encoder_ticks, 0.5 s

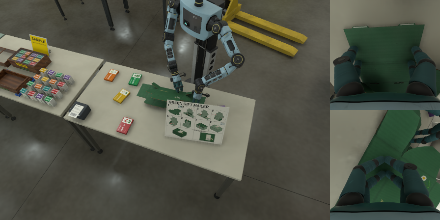R joints 30 -9 -60 66 33 -51 -19, 432 208 852, 20 59 -78, 24 74 63, 0, tips 19 -8 130, 19 6 131, -19 8 129, -19 -7 128. L joints 20 66 -51 97 62 -67 -125, 388 371 814, 0 0 -100, 89 46 0, 112, tips 19 64 131, 19 -65 131, -19 -65 131, -19 64 131. Torso joints 794. Base. Camera 1201 992 2190, -34 -44 -83, -75 66 -4
2386,1951,1368,2793,2420,1467,1833,0,19,-8,130,19,6,131,-19,8,129,-19,-7,128,2279,2798,1472,3153,2753,1289,628,112,19,64,131,19,-65,131,-19,-65,131,-19,64,131,794,0,0,2048

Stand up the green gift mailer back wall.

2414,1920,1375,2694,2491,1506,1739,0,19,-6,130,19,2,129,-19,6,129,-19,-8,129,2278,2787,1466,3136,2748,1296,613,109,18,64,131,19,-61,133,-19,-67,130,-19,60,133,794,0,0,2048
